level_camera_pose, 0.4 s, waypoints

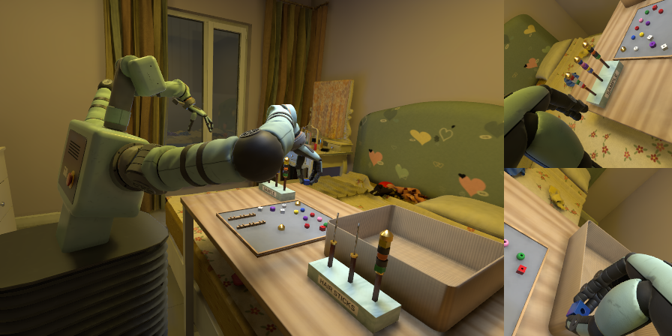R 174 214 768, -1 100 0, 99 1 14, 11, tips 13 25 104, 18 49 106, 4 50 106. L -238 132 1264, 0 100 0, -100 0 -4, 81, tips 13 10 103, 18 -89 104, 3 -90 105. Base. Camera 1209, 1 23 97, 100 -5 0
R544553442499600500599501514011t500500500i500500500m500500500 L441533566500600500400500496081t500500500i500500500m500500500 B500500500

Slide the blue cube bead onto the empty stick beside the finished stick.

R554542409500600500590501543000t501512497i500493497m501495498 L440533566500600500400500496081
